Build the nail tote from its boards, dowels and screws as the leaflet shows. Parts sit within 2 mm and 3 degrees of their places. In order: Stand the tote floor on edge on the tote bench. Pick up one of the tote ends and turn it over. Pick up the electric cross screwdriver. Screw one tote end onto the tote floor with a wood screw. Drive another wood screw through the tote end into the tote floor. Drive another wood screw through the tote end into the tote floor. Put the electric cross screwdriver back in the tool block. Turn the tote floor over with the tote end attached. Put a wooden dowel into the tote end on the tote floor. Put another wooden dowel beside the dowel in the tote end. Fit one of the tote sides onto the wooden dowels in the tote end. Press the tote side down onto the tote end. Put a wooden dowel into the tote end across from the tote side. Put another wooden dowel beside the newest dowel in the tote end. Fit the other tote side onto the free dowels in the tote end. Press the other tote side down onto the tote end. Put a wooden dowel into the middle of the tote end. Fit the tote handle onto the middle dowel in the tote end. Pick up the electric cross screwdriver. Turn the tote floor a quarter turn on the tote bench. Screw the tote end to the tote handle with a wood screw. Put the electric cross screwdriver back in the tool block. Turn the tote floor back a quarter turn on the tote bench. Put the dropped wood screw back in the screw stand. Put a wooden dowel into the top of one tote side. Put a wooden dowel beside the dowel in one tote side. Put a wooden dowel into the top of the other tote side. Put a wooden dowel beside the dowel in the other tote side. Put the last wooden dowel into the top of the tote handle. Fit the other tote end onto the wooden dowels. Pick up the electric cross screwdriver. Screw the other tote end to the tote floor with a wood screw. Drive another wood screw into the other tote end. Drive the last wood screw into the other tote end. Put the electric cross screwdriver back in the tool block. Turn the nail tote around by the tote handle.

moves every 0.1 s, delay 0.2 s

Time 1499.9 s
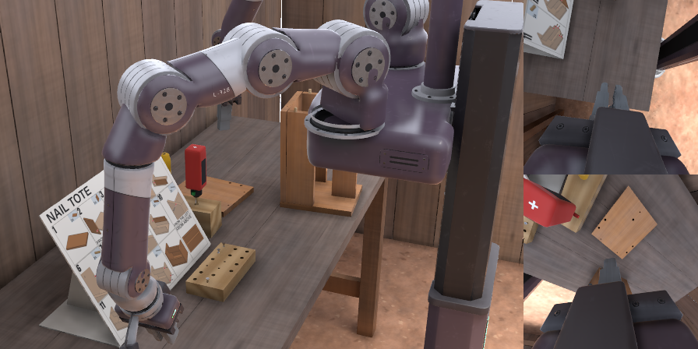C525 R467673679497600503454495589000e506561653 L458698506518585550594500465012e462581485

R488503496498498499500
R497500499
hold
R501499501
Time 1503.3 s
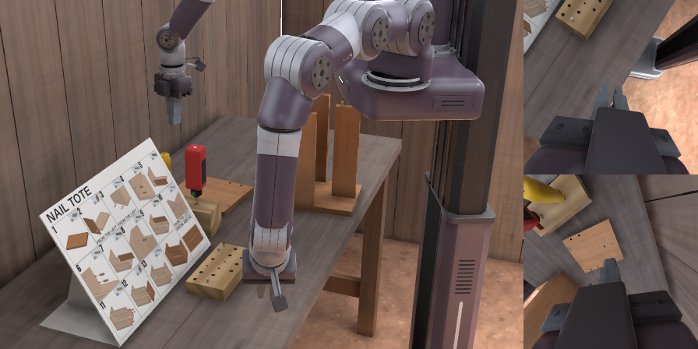C525 R438675703500600500420500560000e486568698 L506698546496585553600500506012e520581530

B487444546
B489451540
B491461531
B493474521
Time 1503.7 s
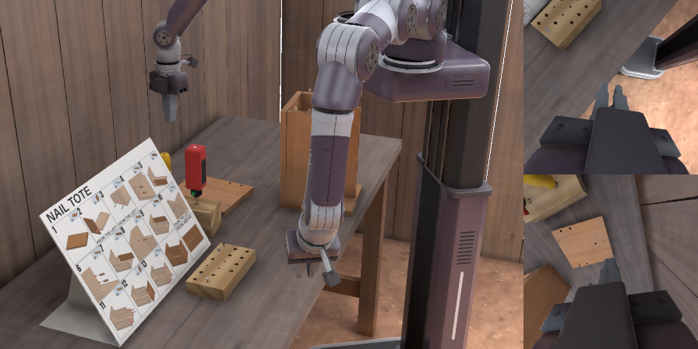C525 R434675708500600500413500549000e482568709 L523698561489585552598500520012e539582547

B496487511
hold
hold
hold
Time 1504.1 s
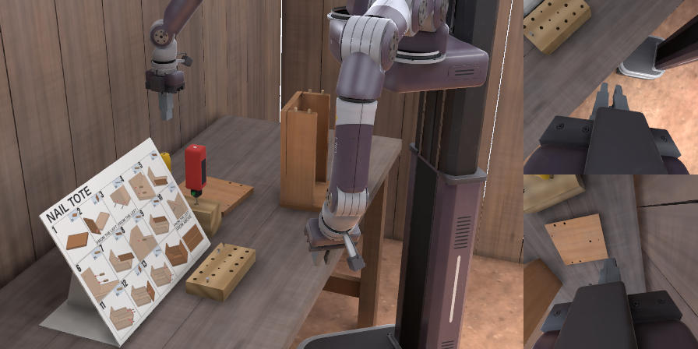C525 R432675711500600499410500544000e481568712 L528698569486585551597500525012e544582553

hold
hold
hold
hold
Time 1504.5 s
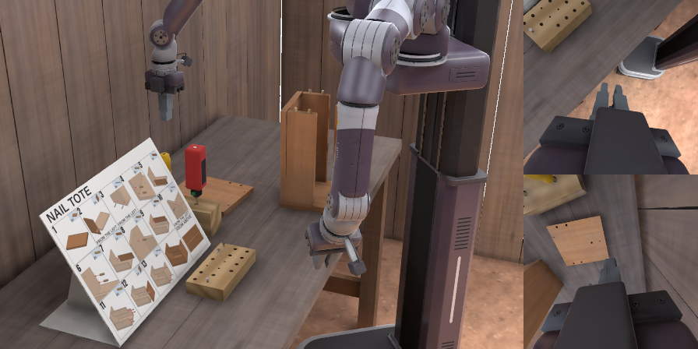C525 R432675709500600500410500544000e481567712 L529698567486585551597500525012e544581553

hold
hold
R501503501e500505500 L501503501e499504500
R501511502e500512500 L501510501e499512500
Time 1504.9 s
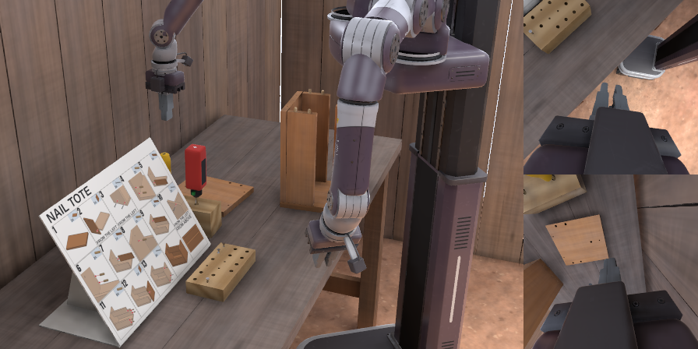C525 R432675709500600500410500544000e481568712 L529698568486585551597500525012e544582553

R501519502e499521500 L501518502e500520501
R501524501e499525500 L501524501e500525501
R501525500e499526500 L500525500e499526500
R501522500e500524500 L500522501e499523500
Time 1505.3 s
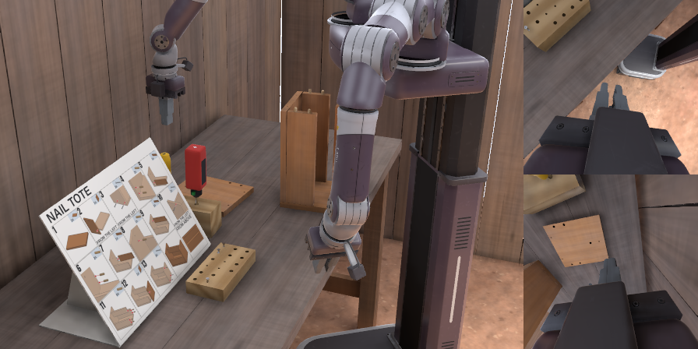C525 R432681710500600500410500544000e481575713 L529704568486585551597500525012e544589553

R501515501e501518500 L501515501e499516500
hold
L501500501
hold
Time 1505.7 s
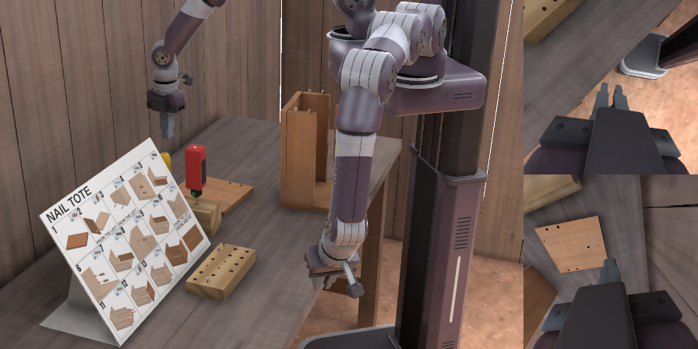C525 R432689709500600500410500544000e481582713 L529713568486585551597500525012e544596553

hold
R500500500
L500499502
R501501501 L497497506501497500500
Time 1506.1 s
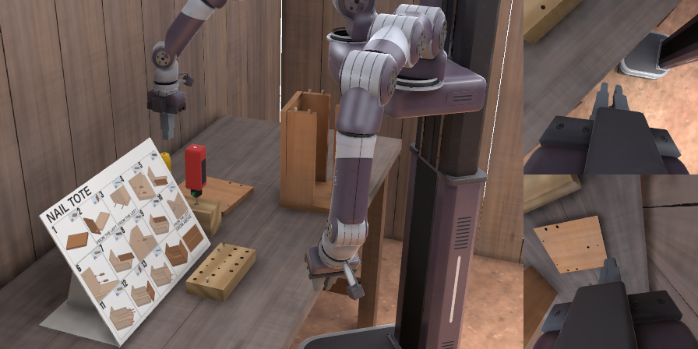C525 R432689709500600500410500544000e481582712 L529713568486585551597500525012e544596553

R501502502 L492494512502492499500
R501502502 L484489521504485498500
R501502501 L476484529506480497503
R501502501 L473483534506476495500
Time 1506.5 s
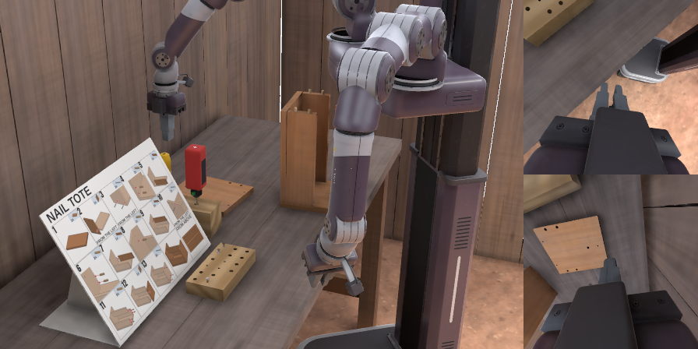C525 R432690709500600500410500544000e481583713 L525710572482583552593498536012e542594554

R501502501 L472484534506474494495
R501503502 L474486533505473493500
R501504502 L476488532504473492494
R501505502 L479492530502473490500
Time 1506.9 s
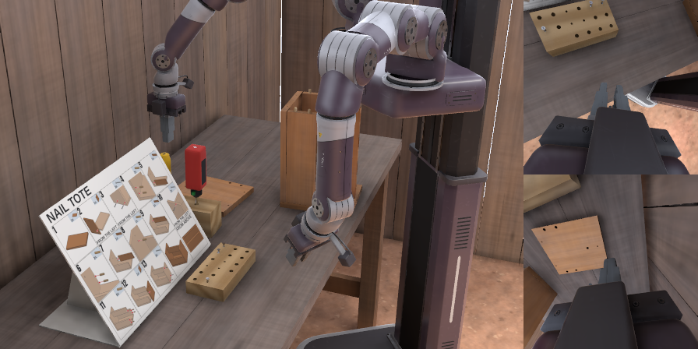C525 R432691710500600500410500544000e481584713 L513704586471582550574486566011e533587561

R501506501 L481495529500474489500
R501507501 L483497528498475489500
R501508502 L484499527496476489500
R502508502 L485500526494476489500
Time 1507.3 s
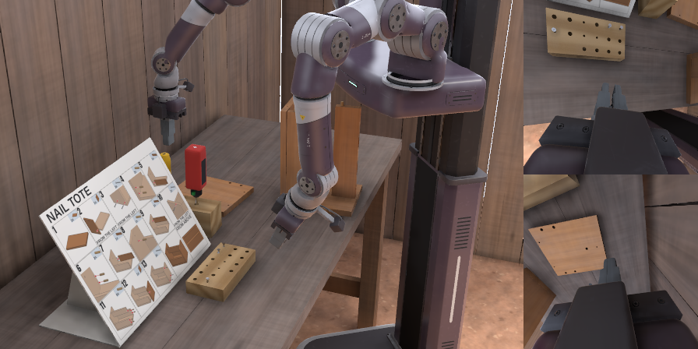C525 R432694710500600500410500544000e480586713 L504702597468587538541477588009e521582574

R502507502 L483500526492475490503
R501507501 L480499526490475493503
R502507501 L478498528490476495496
R502507501500501500500 L478497533492476496500
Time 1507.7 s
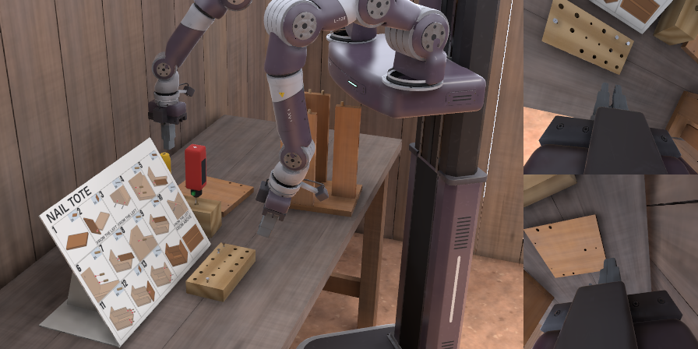C525 R432698711500600500410500544000e480589713 L497703608472595516505484599012e510578596

R501507501 L481497540495476495500
R501508501 L488499550500477493500
R501507501 L494501558505477491495
R502507501 L498503561506477491500
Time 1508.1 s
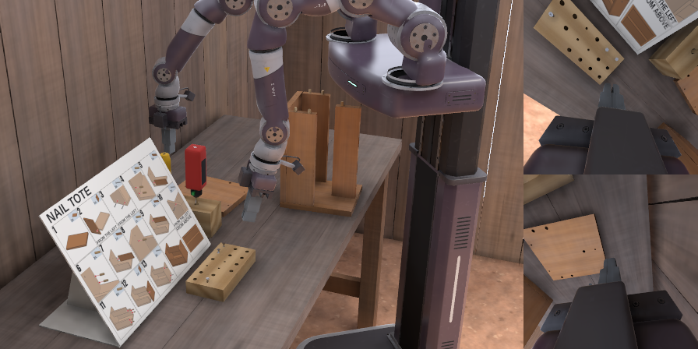C525 R432701711500600500411500545000e480592713 L489702624478598500471493595003e505576624

R502506501 L498502558506478491500
R502504500 L499502544504483493500
L499501527502489496500
R501500499 L499501520501492498500
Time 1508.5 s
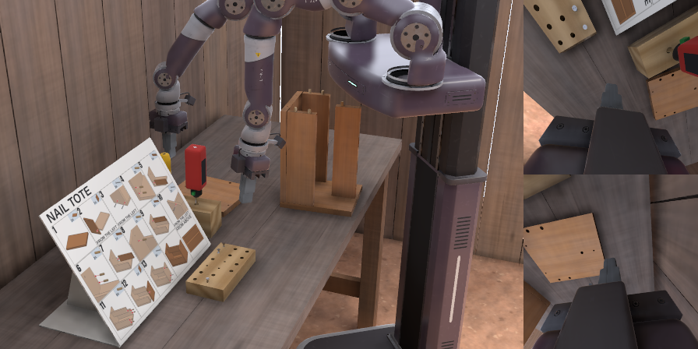C525 R432704712500600500411500545000e480595714 L487703646490599502443493582000e506577642

R501500499 L497500519501492498500
L498500520501493498500
R501500500 L499500521501492498500
R501501500 L499501533500487497500
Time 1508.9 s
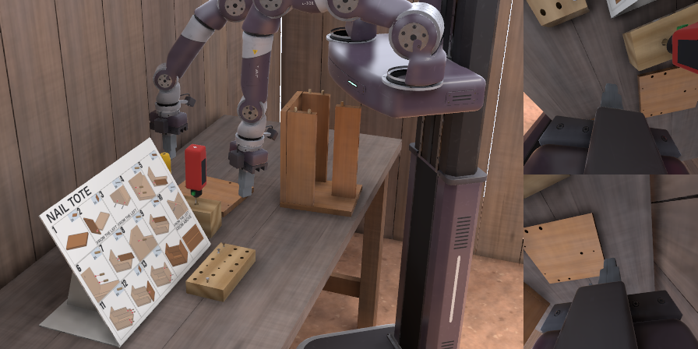C525 R432705712500600500411500545000e480595714 L487704655493600503433494574000e505578649

L498503548499482496500
R502501500 L500503555499480496500
R502502500 L503503554500481497500
R502502499 L505502542501486498500
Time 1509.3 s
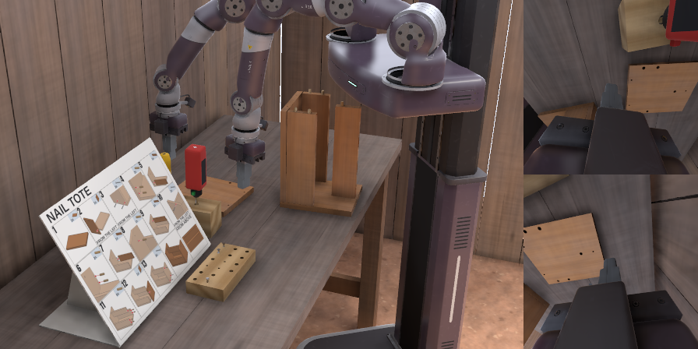C525 R432706712500600500411500545000e480596714 L485706672498600500418498558000e509582661

R501501499 L505502526501491498500
R501501499 L503500512501495499500
L501500504
hold
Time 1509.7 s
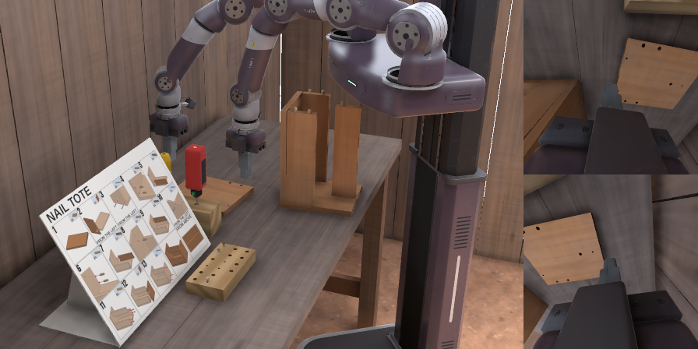C525 R433707712500600500411500545000e480597714 L486707685500600500411501545000e512586668

hold
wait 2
R502498499 L501499498
R502497497 L501499497
hold
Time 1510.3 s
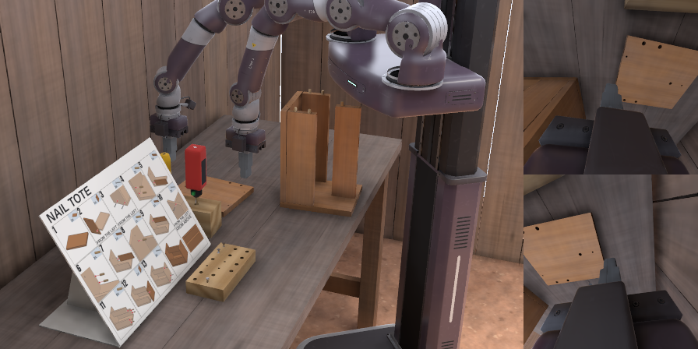C525 R433707712500600500411500545000e480597714 L486707685500600500411500545000e512586668

hold
hold
R502510500 L501510499
R502522500 L502522498
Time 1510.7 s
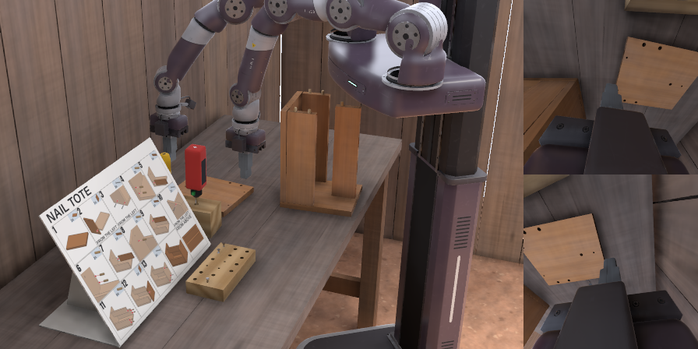C525 R433706711500600500411500545000e480597713 L486707685500600500411500545000e512586668

R502532500 L502532497
R502534499 L500535498
R504531499 L499532499
R504524498 L499524501
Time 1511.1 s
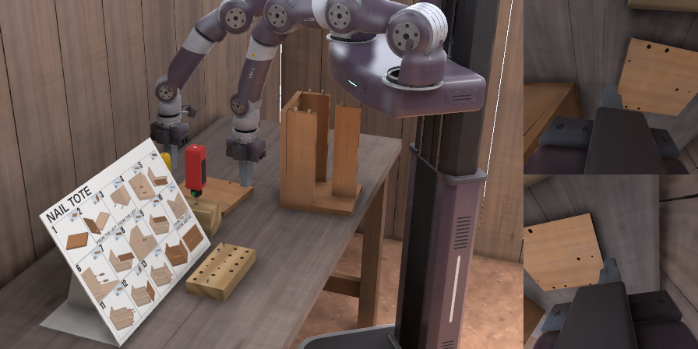C525 R433717712501600500411501545000e480610713 L486717684501600500411501545000e512598668

R505517497 L498516501
R506512497 L497511502
R506505497 L495506502
R508501496 L494502503
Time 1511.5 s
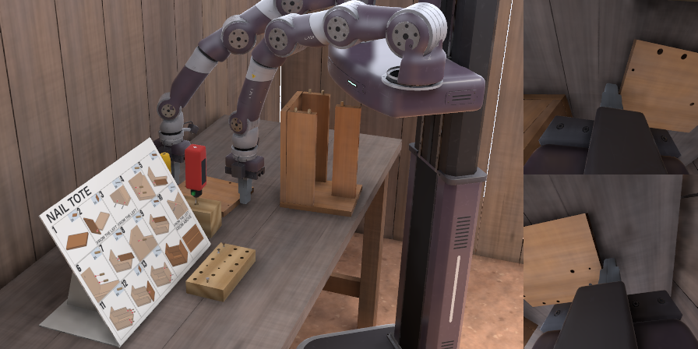C525 R435727711501600500411501545000e482618713 L485727685501600500411501545000e513608667

R507498496 L494499503
R507499497 L495498502
hold
R508500497 L495498503
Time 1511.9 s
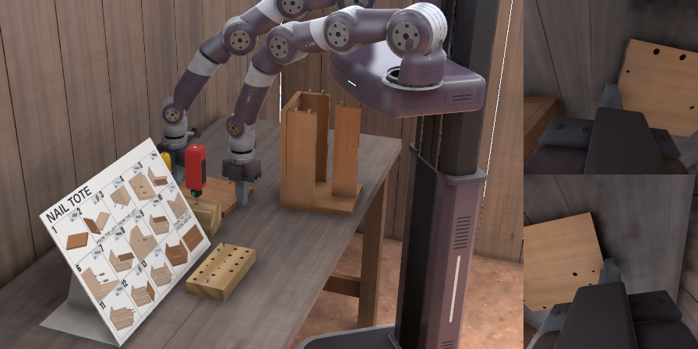C525 R436727710499600500411499545000e482616712 L484728685501600499411502545000e513610667

hold
hold
R509497497 L493493504
R511492496 L492487505
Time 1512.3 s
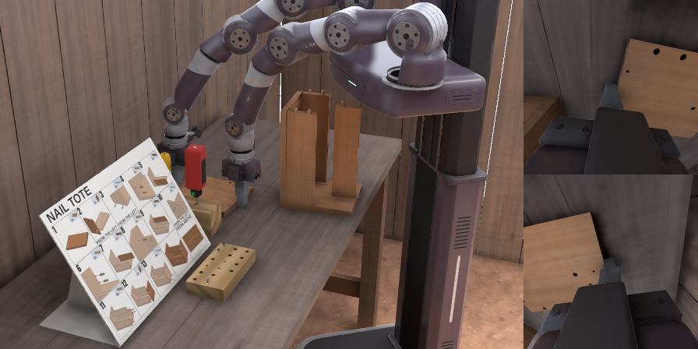C525 R436727710498600500411498545000e482616712 L484728685502600499411502545000e513610667

R510482496 L491476505
R512473496 L492466505
R511465497 L491459505
R512463497 L492456505
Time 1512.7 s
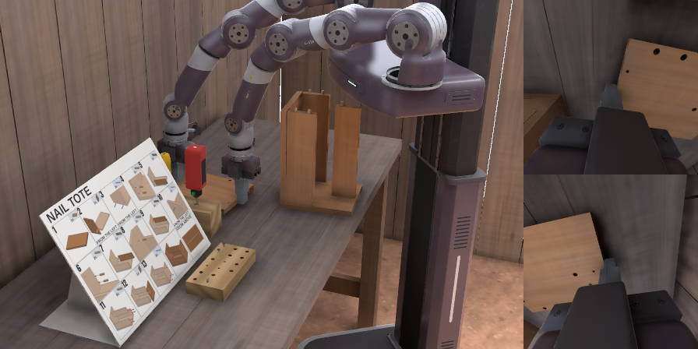C525 R436722710497600500411497545000e481607712 L484723685503600499411503545000e512603667

R511461497 L491453506
R511460497 L491453506
R511460497 L492453505
R512462497 L492455505
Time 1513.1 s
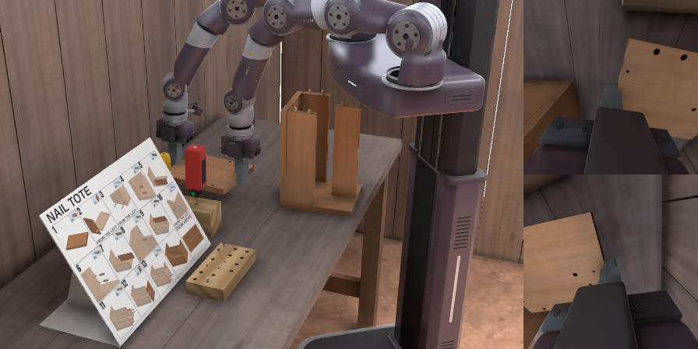C525 R436706710497600500411497545000e481591712 L484707685503600498410503544000e512586667

R511468497 L492461505
R511477497 L492470505
R511488496 L492481505
hold
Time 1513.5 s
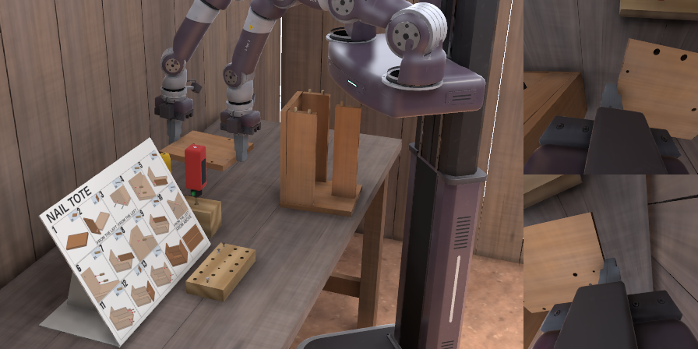C525 R436691710497600501411497545000e483578712 L484692685503600498411503544000e513574666

hold
hold
hold
R513491496 L492483504
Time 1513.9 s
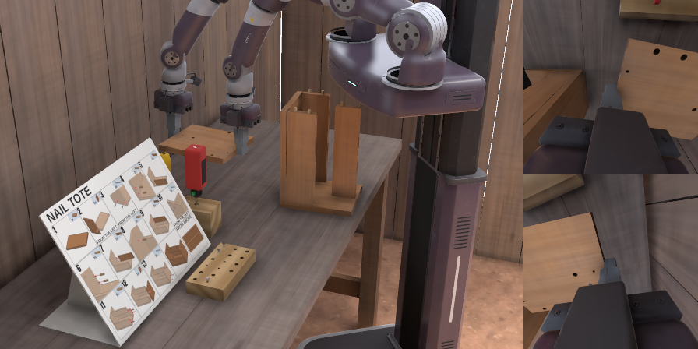C525 R436689710497600501411497545000e483577712 L484690685503600498411504545000e514573666

R514481495499502497500 L491471501502502504500
R517472490499505497500 L491462492502505504500
R521469485499509496500 L493460482502509504500
R524467481499511496500 L492459476503511504500
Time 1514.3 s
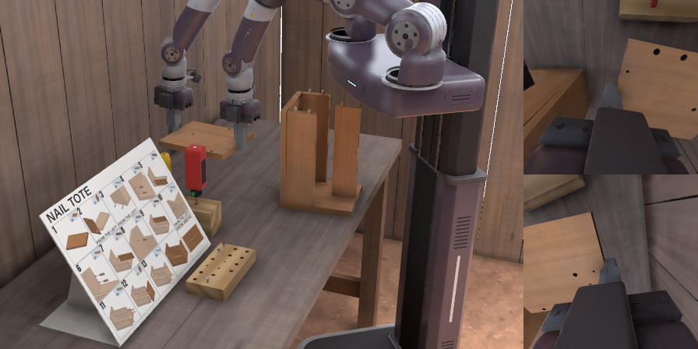C525 R436683709496600500412497547000e485571711 L484684684503600498411504546000e515566664

R524468481499512496500 L492460474503512503500
R523473482499511496500 L491465479502511503500
R520480485498508496500 L491473486502508504500
R516489490498505496500 L491483495503505504500
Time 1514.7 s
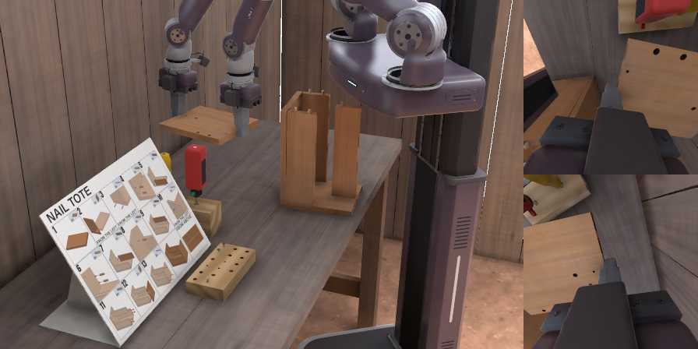C525 R441669704497600501420496559000e491559708 L484670672504600498420504559000e517552655

hold
hold
hold
L491494507
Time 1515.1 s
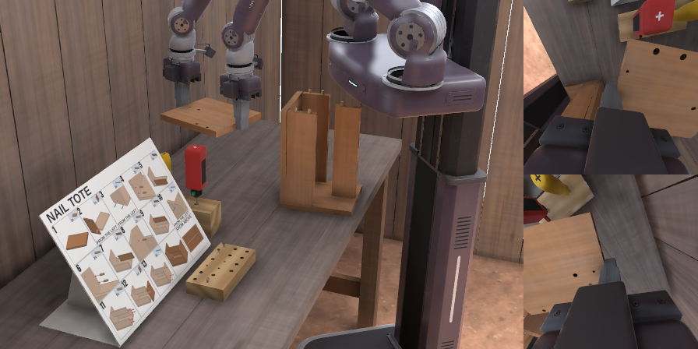C525 R444665702497600501423497564000e492556708 L485665668504600498423504564000e518549653

hold
R511500494 L492494505
R514499491499503497500 L491492499503503504500
R517497486499506497500 L492490491503506504500
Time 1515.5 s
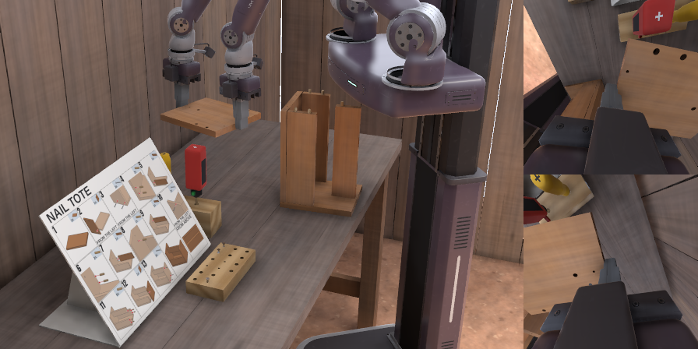C525 R443665702497600501423497564000e492556708 L484665668504600498423504564000e518549653

R521497481498510497500 L492491481503510505500
R525499476498512497500 L491493474503513505500
R527500474498514497500 L491495471502515504500
R527500474498514497500 L491495472502514504500
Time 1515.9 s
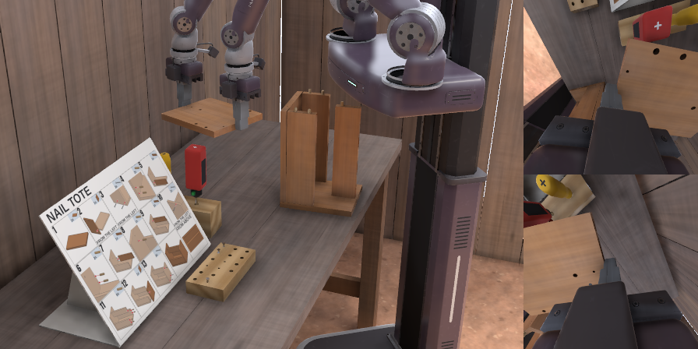C525 R447664698498600501430497572000e495554705 L485664660503600498430504571000e518547647

R524500477498512498500 L490495478503512504500
R520500480498509498500 L491495486503509504500
R514500486498505497500 L492495496
hold
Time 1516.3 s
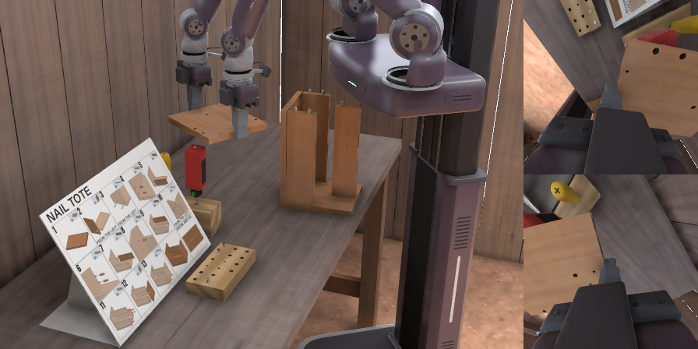C525 R454664691498600502444497583000e498551701 L484664647503600498444503583000e517545639

R508500493
L492495508502501504500
L492495508
L492496508503501504500
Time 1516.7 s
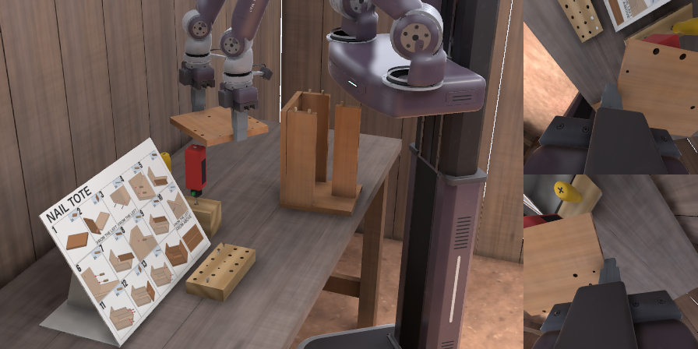C525 R455664690498600502446498584000e498551700 L485664645504600498446504584000e517545639

hold
hold
R511499489498503498500 L492495500503504504500
R515498485498507498500 L492496491503507504500
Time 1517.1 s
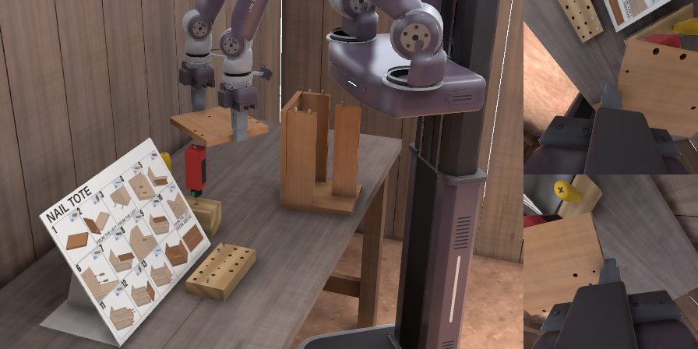C525 R455664690498600502446497584000e498551700 L484664645504600497446504584000e517545639

R520498478498511498500 L492496482503510504500
R524498473498513498500 L493496476503513504500
R525499470498514498500 L493496474503515503500
R524499470498514499500 L492497475502514503500
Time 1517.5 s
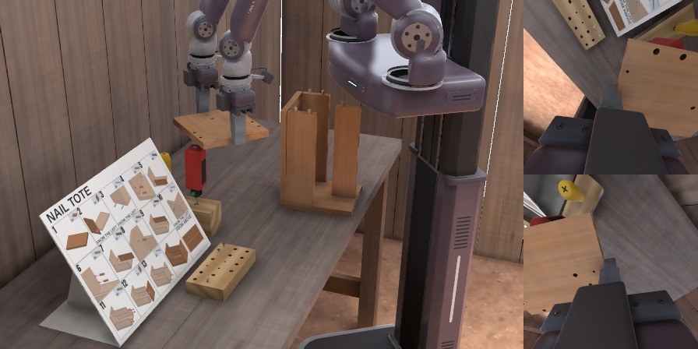C525 R461664684499600502458498591000e501550697 L484664636503600498458503591000e516545633

R520498473498511499500 L493497481502511503500
R516498478497508499500 L494497488502509503500
R510498484497505499500 L496497497
R505498490
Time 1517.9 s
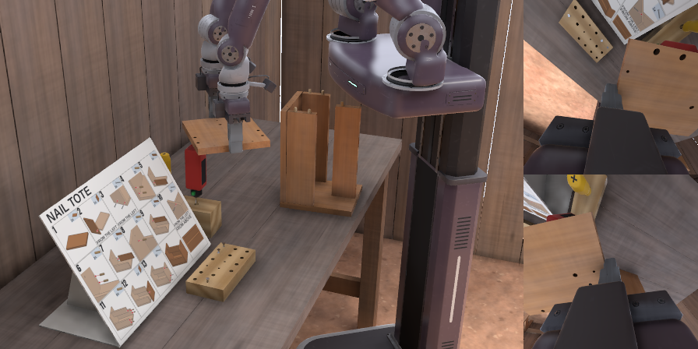C525 R468664676499600502474497596000e505549692 L482664625502600498474503596000e516545626

hold
hold
R506497488497503499500 L497498501503503502500
R511496481497507499500 L496499493503507502500
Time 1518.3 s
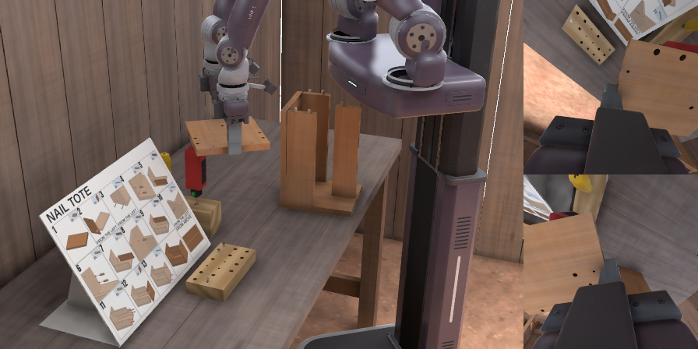C525 R469664676499600502475498597000e505549692 L482664624502600497475503597000e516545625

R517496474498510499500 L496499485503510502500
R520497468498513499500 L496498480503513502500
R522497465497514499500 L496498478502514502500
R521497465497513500500 L496498479502513502500
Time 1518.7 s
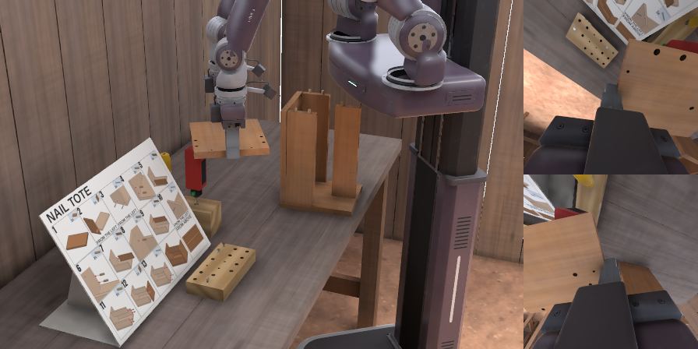C525 R475664669500600503489497599000e508548688 L481664616502600498489502599000e515545620

R517497470497511500500 L498498484502511501500
R511496475497509500500 L499498490502509501500
R506496483 L500498497
hold
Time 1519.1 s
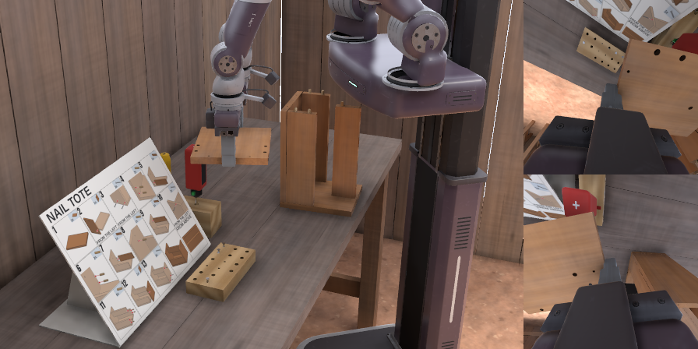C525 R483664660500600503505497600000e512548682 L479664606501600498505502600000e515546614

hold
hold
L503499507
R498496492497501501500 L503499506502500500500
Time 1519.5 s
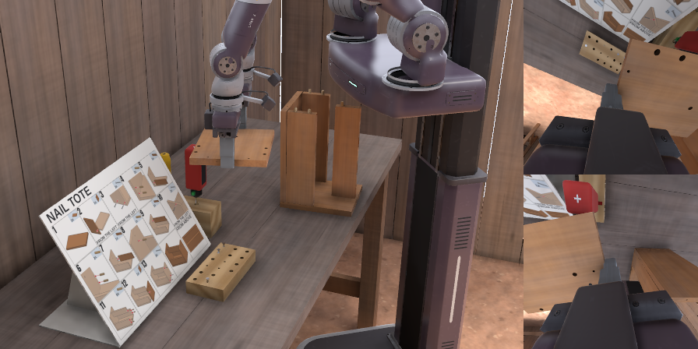C525 R484664659501600502507497600000e513548682 L479664606500600498507502600000e515546613

R502496486497503501500 L502500502502503500500
R506496479497506501500 L501500497502506500500
R511496471497509501500 L501500491502509500500
R514495464497512501500 L501500485502511499500
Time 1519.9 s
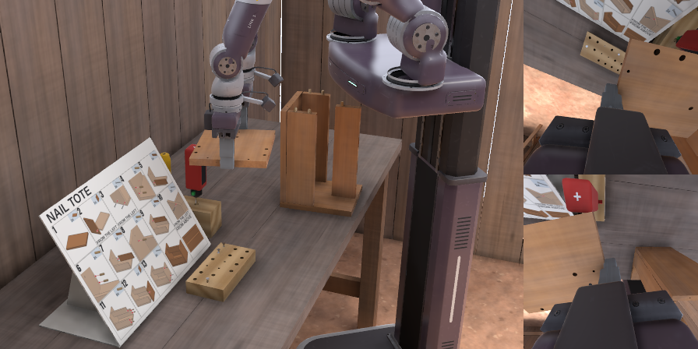C525 R486664657501600503511497599000e514548680 L479664604500600498511502599000e515547612

R516495461497513501500 L501499483503513499500
R516496462496513501500 L502499484503513499500
R513496467496510501500 L503499489502510499500
R508495474496508501500 L504500494502507499500
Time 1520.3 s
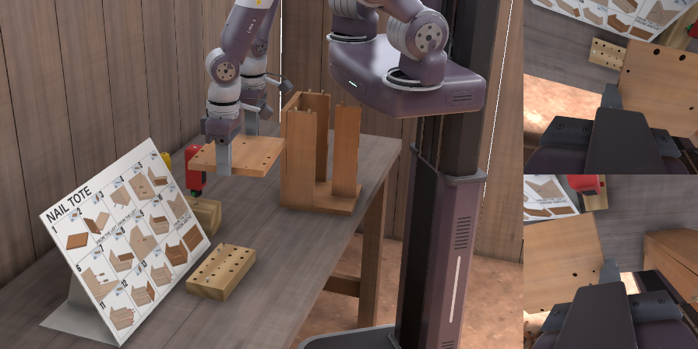C525 R493664645501600503529496596000e518549674 L477664594499600498529502596000e516548607

R503495482 L504500501502504499500
hold
hold
hold
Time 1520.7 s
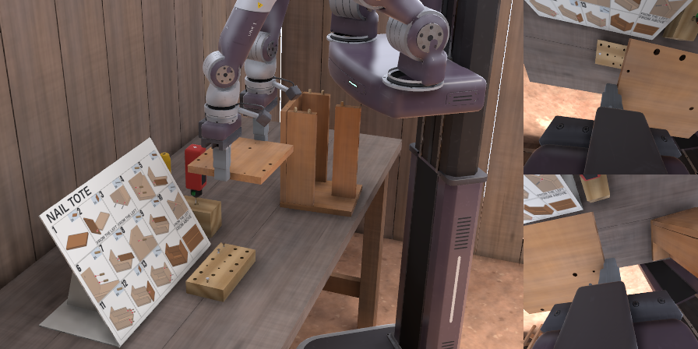C525 R497664640501600503536497593000e520549671 L477664591499600498536502593000e516549605

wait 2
B498500500
B497501500
B496501500
R496495492497500502500 L507499507 B495501500
